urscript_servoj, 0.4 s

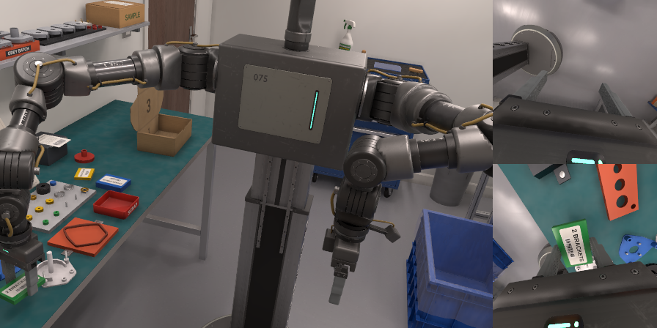R joints 90 47 -122 77 -58 7 -49, 544 -460 67, 0 0 -100, -16 -99 0, 54. L joints 102 30 -114 130 -69 -3 97, 399 207 178, 0 0 -100, 100 0 0, 99. Torso joints 852. Base. Camera 1179 149 791, -88 -19 -44, -26 96 11
servoj([1.5708, 0.8219, -2.1373, 1.3493, -1.0114, 0.1186, -0.8508]) # right
rq_move(129) # right
servoj([1.7807, 0.5299, -1.9925, 2.2762, -1.2110, -0.0569, 1.6966]) # left
rq_move(25) # left
set_torso([0.852])
set_base([0.000, 0.000, 0.0000])

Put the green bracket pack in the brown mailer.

servoj([1.7704, 0.8318, -2.1783, 1.7388, -1.0980, 0.0631, -1.0116]) # right
rq_move(134) # right
servoj([1.7876, 0.5298, -1.9933, 2.2783, -1.2096, -0.0516, 1.6984]) # left
set_torso([0.850])
set_base([0.000, 0.000, 0.0002])
